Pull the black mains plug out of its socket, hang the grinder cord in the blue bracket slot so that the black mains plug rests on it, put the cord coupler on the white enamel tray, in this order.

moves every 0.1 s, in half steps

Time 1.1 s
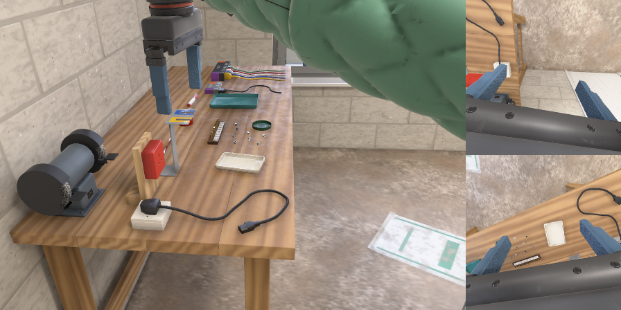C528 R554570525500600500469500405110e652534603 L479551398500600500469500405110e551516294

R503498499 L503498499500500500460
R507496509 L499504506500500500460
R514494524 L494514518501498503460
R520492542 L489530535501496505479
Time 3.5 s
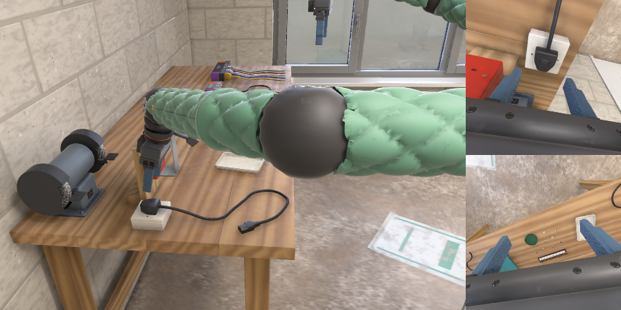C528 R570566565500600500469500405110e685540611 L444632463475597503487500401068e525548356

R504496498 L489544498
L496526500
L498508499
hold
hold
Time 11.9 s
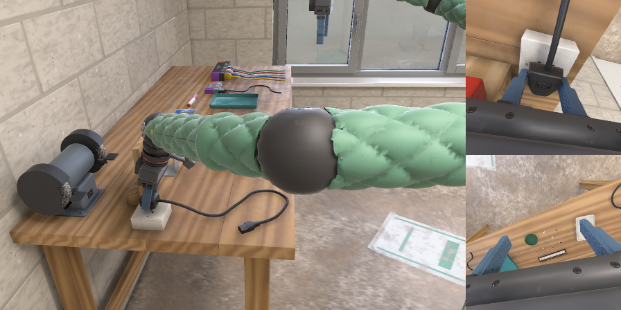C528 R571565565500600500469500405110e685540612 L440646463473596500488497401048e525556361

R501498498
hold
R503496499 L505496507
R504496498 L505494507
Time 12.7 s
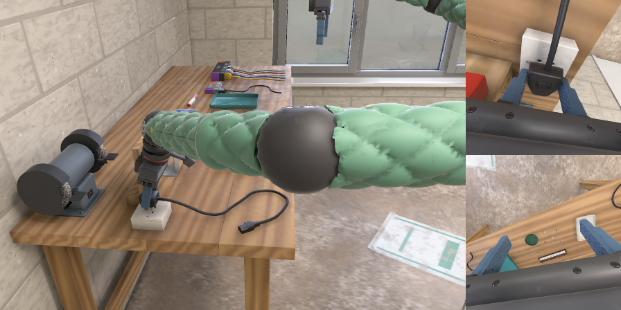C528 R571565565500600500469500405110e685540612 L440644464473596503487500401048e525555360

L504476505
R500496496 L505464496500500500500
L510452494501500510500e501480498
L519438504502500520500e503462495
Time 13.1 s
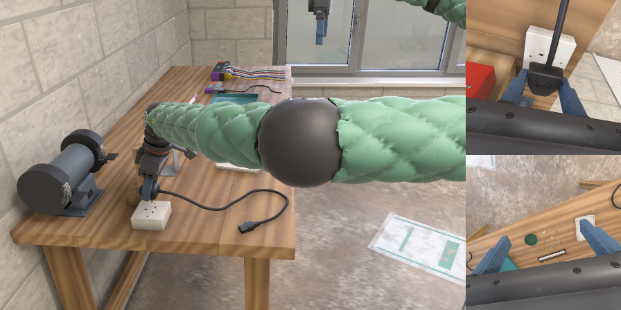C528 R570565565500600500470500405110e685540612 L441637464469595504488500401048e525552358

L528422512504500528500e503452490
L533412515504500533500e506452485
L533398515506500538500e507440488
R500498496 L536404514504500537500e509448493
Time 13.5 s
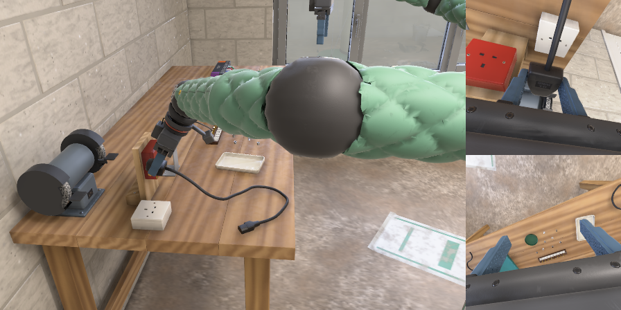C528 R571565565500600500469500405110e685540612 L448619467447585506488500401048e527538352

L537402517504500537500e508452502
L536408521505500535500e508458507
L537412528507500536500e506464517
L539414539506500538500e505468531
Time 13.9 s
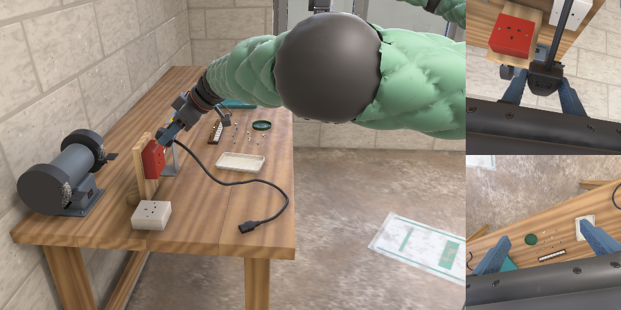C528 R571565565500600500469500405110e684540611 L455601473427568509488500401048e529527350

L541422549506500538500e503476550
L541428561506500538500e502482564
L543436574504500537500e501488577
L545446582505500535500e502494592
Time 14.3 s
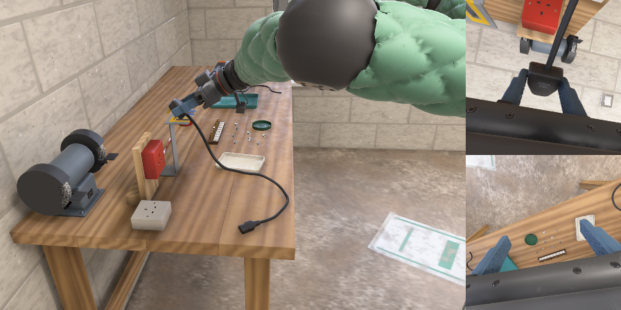C528 R571565565500600500469500405110e684540611 L463587487412546511487500401048e530521359

L544454591505500535500e503502606
L542462594504500533500e506508612
R502496497 L541468596505500531500e510512617
L543470597505500531500e514516619
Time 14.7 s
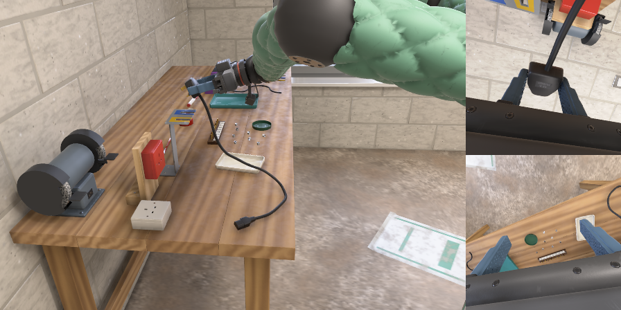C528 R571565565500600500469500405110e684540611 L471580507404525512488500401048e532519379

L543472597506500534500e517524621
L539478592506500534500e521526622
L529500582504500533500e523540615
L517522570503500530500e521554607
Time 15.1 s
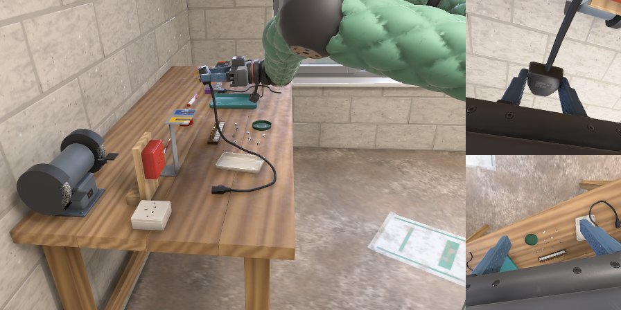C528 R571565565500600500469500405110e684540611 L478579526401502512488500401048e535522401

L503556550503500527500e515574592
L490578529503500523500e509588575
L483582513503502518500e506588557
L484570504504502514500e506580550
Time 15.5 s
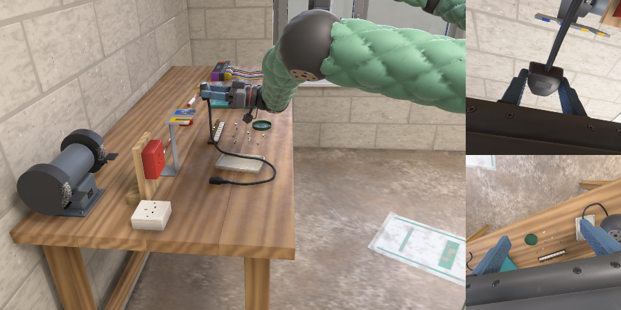C528 R571565565500600500469500405110e684540611 L475594533402487513487500401048e537535414

L489550503503500511500
L493534500500500507500e501564522
L498516499e500550516
L500506496e500536512
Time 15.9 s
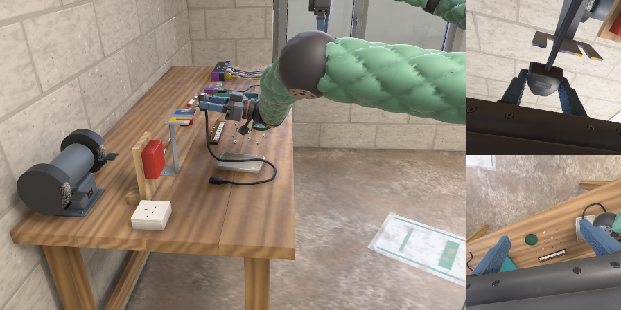C528 R571565565500600500469500405110e684540611 L474601533402483513487499401048e537544417

L502496497502500501500e504522516
Le504524514
hold
L499496497
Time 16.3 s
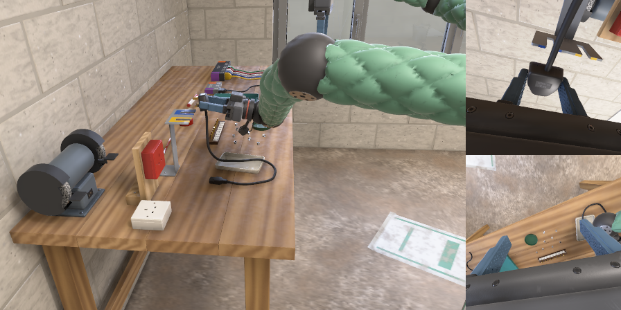C528 R571565565500600500469500405110e684540611 L474601533402482513487500401048e537545417

L487498499
L472500500
L460500502e507528520
L454500503e509526524
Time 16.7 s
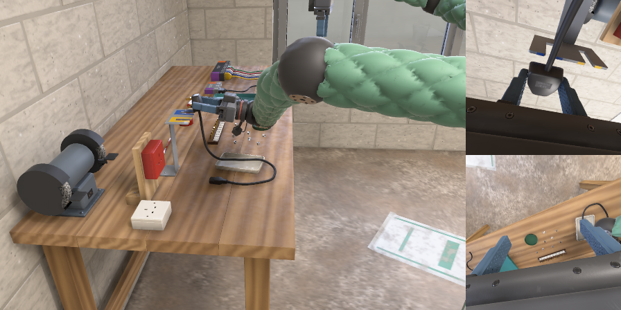C528 R571565565500600500469500405110e684540611 L467602534402482512487500401048e537546417

L453498505e508530521
L459500503e504546514
L469504501e501556510
L483510497e501556510
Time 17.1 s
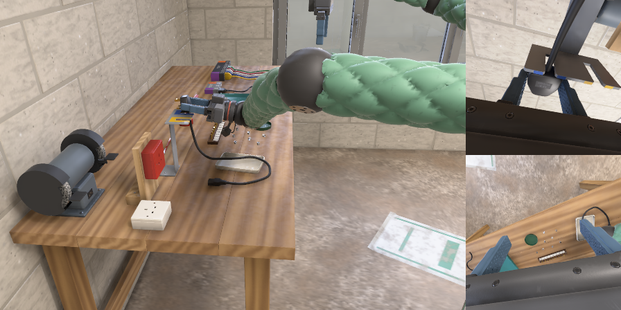C528 R571565565500600500469500405110e684540611 L459603535402483512488500401048e537551418

L493506496e503544511
Le505528515
hold
hold
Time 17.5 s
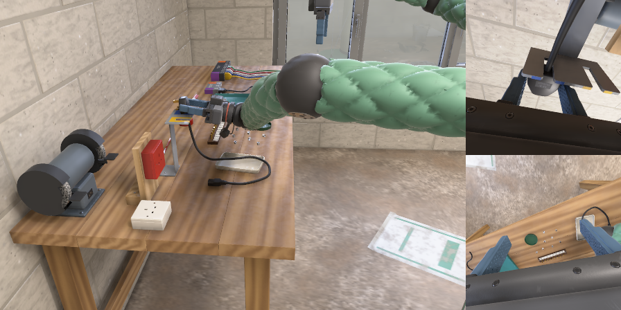C528 R571565565500600500469500405110e684540611 L459604535402483513487500401048e536554417

hold
hold
hold
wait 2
L502496497500500500524
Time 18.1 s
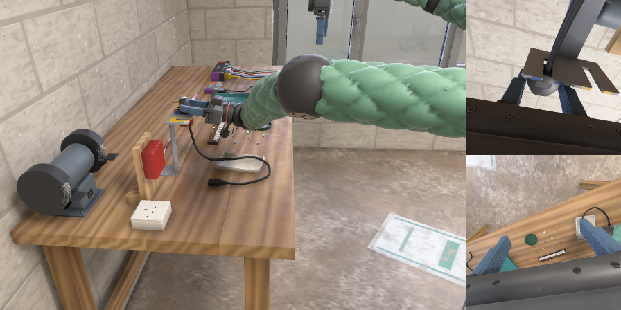C528 R571565565500600500469500405110e684540611 L459604535402483513487500401048e536554417

hold
hold
hold
hold
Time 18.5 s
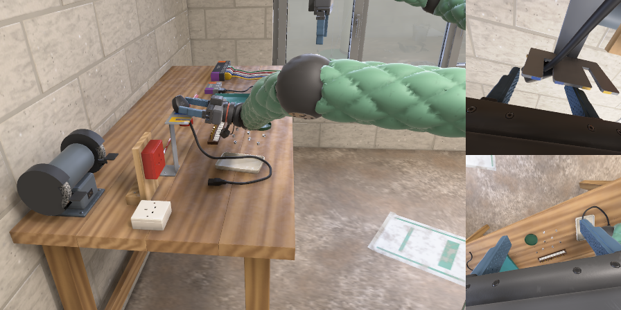C528 R571565565500600500469500405110e684540611 L459604535402483513487500401072e536554417

hold
L506494497
L519492495
L535490492
L550490490
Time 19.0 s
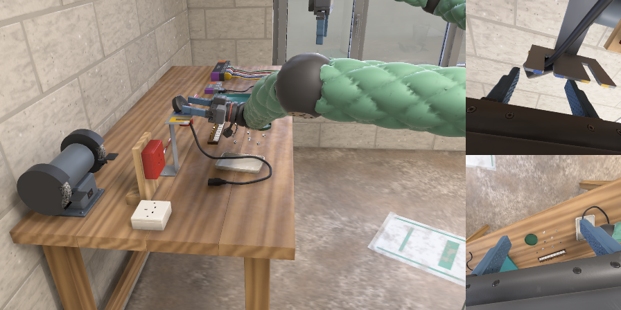C528 R571565565500600500469500405110e684540611 L462603535402483513487500401072e536553416

L557488489e503500506
L560486489e504496509
L553486492e505500512
L543490493e505504512
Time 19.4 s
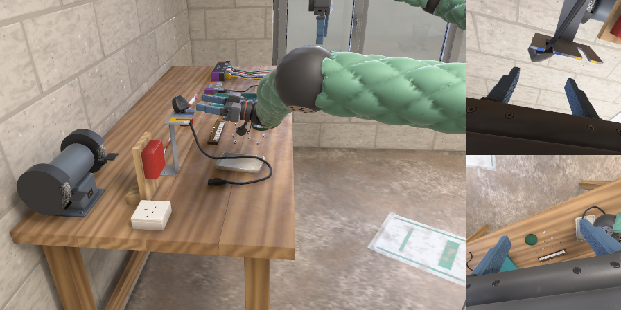C528 R571565565500600500469500405110e684540611 L473601533402483513487500401072e535549414

L529492494
L515494495
hold
hold
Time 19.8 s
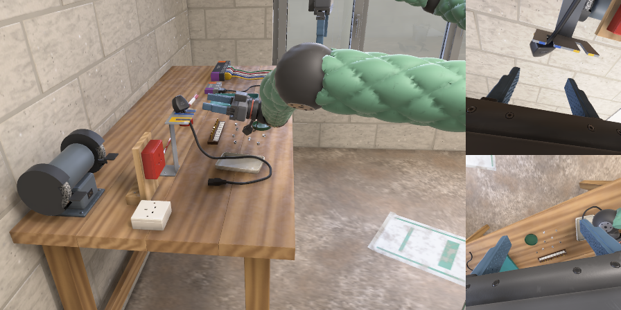C528 R571565565500600500469500405110e684540611 L477601533402483513487500401072e535548414

hold
L501504494500500493476
L502512489497500485500
L500520484497500477500
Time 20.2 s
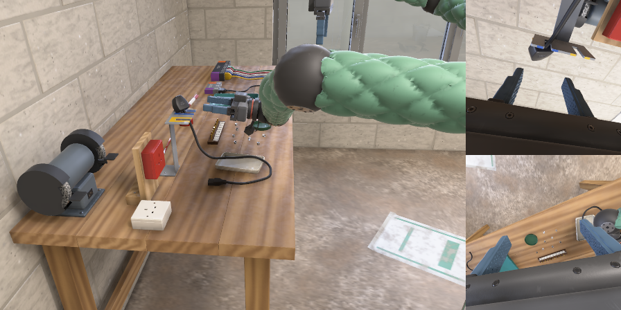C528 R571565565500600500469500405110e684540611 L477603532401490513487500401051e535549412

L499526481496500472500e494514487
L499530481497500466500e492516482
L500532479494500462500e492514479
L501534478494500462500e491516476
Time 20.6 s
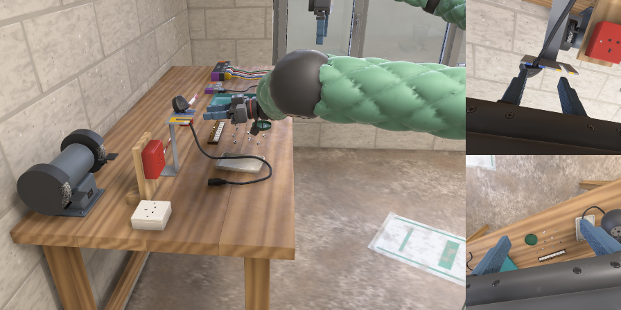C528 R571565565500600500469500405110e684540611 L477610528402514513487499401048e532549406

L503534479494502462500e491518476
L504536477494502462500e492520479
L503536479494500462500e493524480
L503534479495500460500e494522483
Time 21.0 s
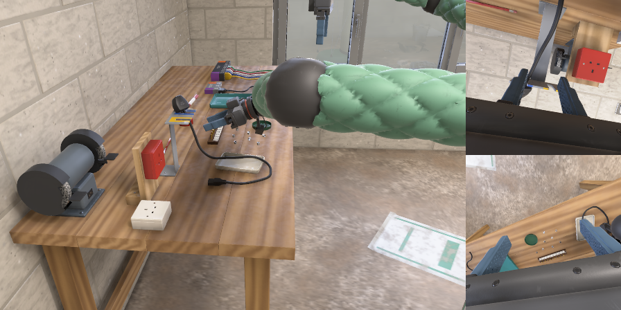C528 R571565565500600500469500405110e684540611 L477618524409541512487499401048e530550399

L506534478495500460500e495522485
L506532478494500462500e496524484
L508534479493502461500e496530491
Re491500499 L506534478493502461500e496528491
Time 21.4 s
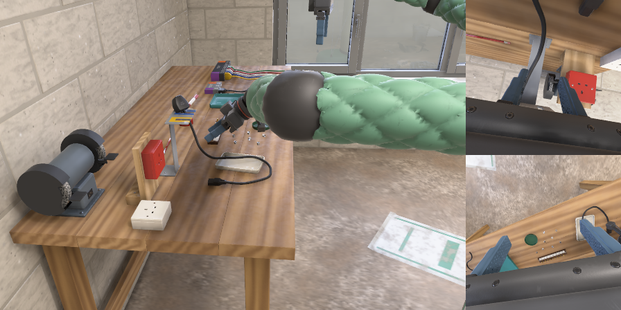C528 R571565565500600500469500405110e684541611 L478626520424565510486499401048e528553393

Re491498499 L507532476494500462500e497526494
L509532477497500461500e498532496
L510532478495500460500e499534497
L509530477494500462500e501536503
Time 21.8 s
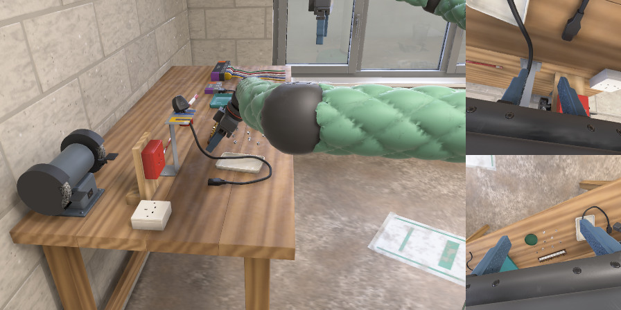C528 R571565565500600500469500405110e684540611 L480633516445583508485500401048e527557389

L509530477494502462500e501536505
L509528477495502460500
L511530477495500460500
L511530477494500462500
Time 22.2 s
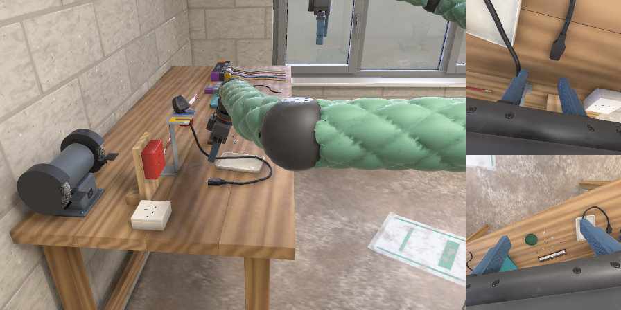C528 R571565565500600500469500405110e684540611 L482640512470595505485501401048e527563387

L510528478494500462500
L509526480493502464500
L509522480495502469500
L507516483496500475500
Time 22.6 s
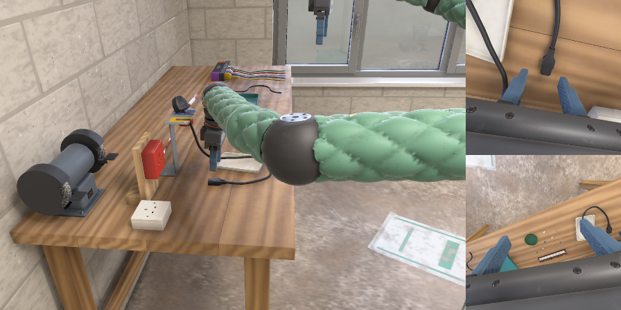C528 R571565565500600500469500405110e684540611 L483645508493600502484501401048e528570388

L505510487497500482500
L505504491499500490500
hold
L502496497
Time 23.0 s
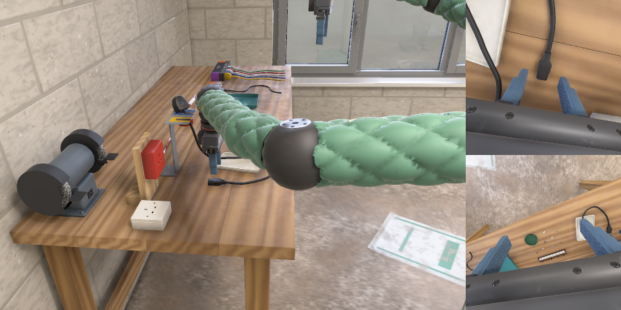C528 R571565565500600500469500405110e684540611 L484647507500600501484501401048e528573388

L503496499500500500500
L501500498
L502512497e504508528
L500528496e506520529
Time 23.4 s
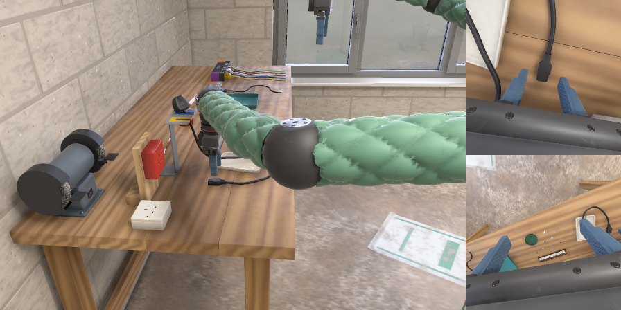C528 R571565565500600500469500405110e684540611 L484649507500600501484501401048e528573389

L500542496e508532530
L500550496498498499500
L502546497
L504536498
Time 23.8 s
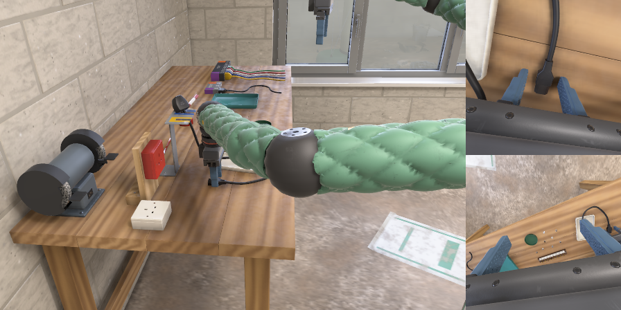C528 R571565565500600500469500405110e684540611 L484659507501600500485500401048e529578390

L502516497
hold
hold
L501498498499500502460
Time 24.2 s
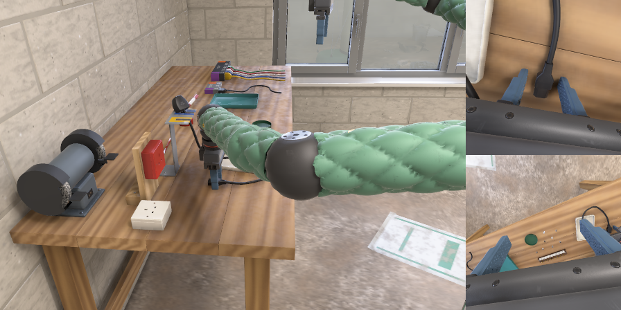C528 R571565565500600500469500405110e684540611 L484660507501600500485500401048e529579390

L501498498499500502460
L502498497500500500460
L500498496500500500475
hold
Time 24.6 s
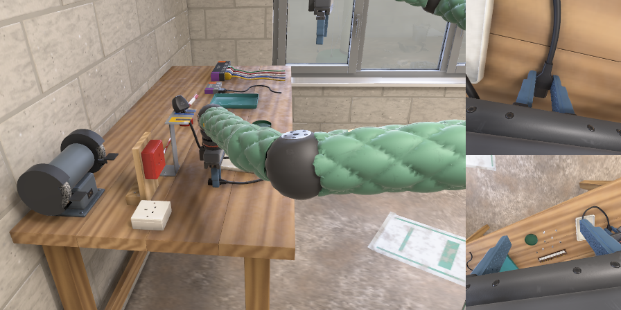C528 R571565565500600500469500405110e684540611 L484660507500600499485499401024e529579391

hold
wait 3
L507484500503494499500
L515468502505488499500
L524448507508482498500e499486497
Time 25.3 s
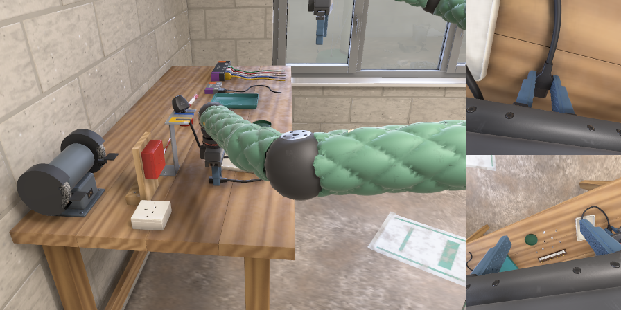C528 R571565565500600500469500405110e684540611 L485658508500600501489501401024e529578389

L531436511511478497500
L539434525512472495500
L544446540513468494500
L544466559515468495500
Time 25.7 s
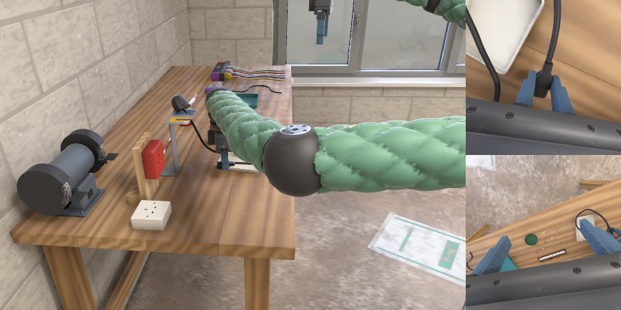C528 R571565565500600500469500405110e684540611 L492646513502600509508509401024e528575387

L544482572515468495500e514514552
L541494573514470496500e515514557
L534494564511474497500
L529496549511480497500
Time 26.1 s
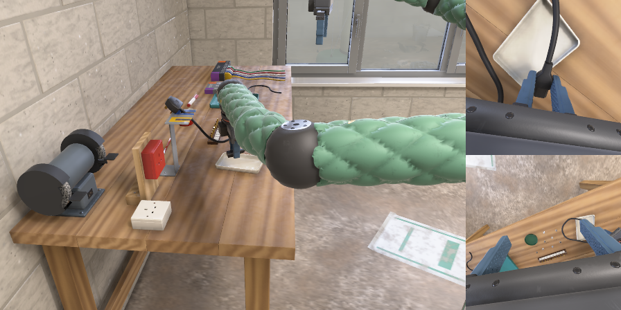C528 R571565565500600500469500405110e684540611 L499645528501598518529517406024e530576394

L522496534508486498500
L511496516
L506496506503498499500
L501496498
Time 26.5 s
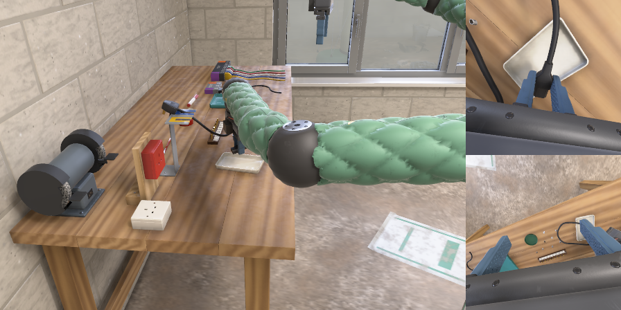C528 R571565565500600500469500405110e684540611 L502645533501598522535520409024e531577397

hold
R498496496500500500462 L502498497
R484498495 L505508496500506500500
R466502494 L509520493500512500500
